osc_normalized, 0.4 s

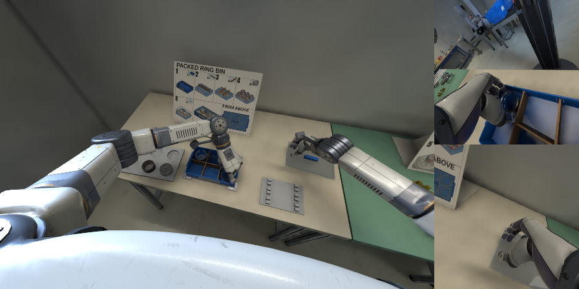R 572 -256 68, 4 25 -97, 98 -18 0, 29, tips 15 25 125, 23 69 126, 6 69 125, -10 40 66, -21 39 59. L 424 17 39, -4 -3 -100, 77 63 -5, 34, tips 15 -14 124, 14 -80 125, 6 -45 63, -10 -43 56, -22 -42 50. Base. Head 9 54. Camera 122 11 672, 58 9 -81, 16 -99 0

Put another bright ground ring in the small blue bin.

[0.000, 0.000, 0.000, 0.000, 0.000, 0.000, 0.38, 0.000, 0.000, 0.000, 0.000, 0.000, 0.000, 0.000, 0.000, 0.000, 0.000, 0.000, 0.000, 0.000, 0.000, 0.000, 0.094, 0.101, 0.249, -0.001, -0.001, 0.094, 0.05, 0.000, 0.045, 0.000, -0.001, -0.048, 0.000, 0.000, 0.002, 0.043, 0.002, 0.010, 0.031, 0.002, 0.013, 0.029, 0.000, 0.000, 0.000, 0.000, 0.000]
